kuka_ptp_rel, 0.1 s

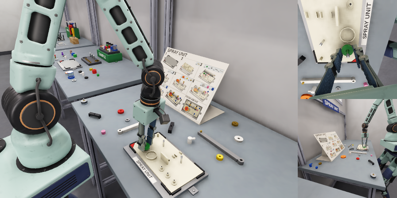R joints 5 17 -23 137 25 32 41, 317 -106 55, 0 12 -99, -100 0 0, 32. Torso joints 380. Base. Camera -78 -480 525, 66 59 -47, 66 -75 -1

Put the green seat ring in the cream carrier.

PTP_REL {A1 0.23, A2 0.45, A3 0.24, A4 -0.03, A5 0.44, A6 -0.34, A7 -0.42}
GRIP(0.4)
